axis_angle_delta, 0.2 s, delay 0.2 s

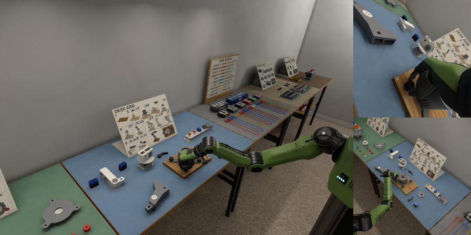R 625 -440 43, -11 -18 -98, 86 -50 0, 8, tips 7 30 124, 22 63 126, 6 45 70, -10 41 63. Base. Camera 962 414 826, -26 -85 -46, -96 26 6

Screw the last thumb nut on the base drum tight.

position: -0.1 0.0 0.0; rotation: -0.46 0.27 -0.84 0.1; gripper: 0.9; thumb: 0.8 -0.3 0.0; index: -0.6 0.2 0.0; middle: 0.0 0.0 0.0; ring: 0.0 0.0 0.0
